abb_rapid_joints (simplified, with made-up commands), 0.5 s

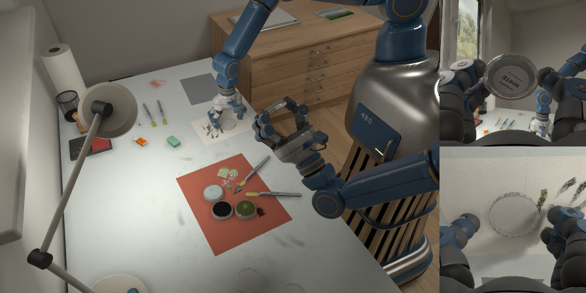R joints 33 65 18 77 -55 43 16, 534 -331 812, 2 0 -100, 100 0 2, 73, tips 0 -49 116, 15 47 118, -16 47 117. L joints 32 74 28 83 78 85 -63, 567 53 1114, 24 -77 59, -97 -25 6, 53, tips 0 38 115, 15 -37 117, -15 -38 117. Torso joints 253. Camera 870 535 1557, -23 -68 -69, -93 37 -5
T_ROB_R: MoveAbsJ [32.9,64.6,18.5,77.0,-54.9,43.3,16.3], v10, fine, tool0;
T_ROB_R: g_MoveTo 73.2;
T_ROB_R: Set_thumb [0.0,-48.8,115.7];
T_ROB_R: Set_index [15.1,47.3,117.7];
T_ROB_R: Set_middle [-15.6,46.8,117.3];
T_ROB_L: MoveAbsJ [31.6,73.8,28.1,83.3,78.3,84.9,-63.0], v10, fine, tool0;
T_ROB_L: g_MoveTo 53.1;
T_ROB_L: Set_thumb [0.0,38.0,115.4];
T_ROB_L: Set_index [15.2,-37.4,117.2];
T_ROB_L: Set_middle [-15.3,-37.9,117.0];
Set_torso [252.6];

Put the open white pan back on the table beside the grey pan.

T_ROB_R: MoveAbsJ [33.8,53.7,24.5,83.1,-47.3,49.2,18.3], v200, fine, tool0;
T_ROB_R: g_MoveTo 73.7;
T_ROB_R: Set_thumb [0.0,-49.1,115.7];
T_ROB_R: Set_index [15.5,47.9,117.7];
T_ROB_R: Set_middle [-15.6,47.7,117.3];
T_ROB_L: MoveAbsJ [31.6,73.8,28.1,83.2,78.3,84.9,-63.0], v10, fine, tool0;
T_ROB_L: g_MoveTo 38.2;
T_ROB_L: Set_thumb [0.0,26.1,112.4];
T_ROB_L: Set_index [13.2,-27.5,115.2];
T_ROB_L: Set_middle [-12.9,-28.6,114.9];
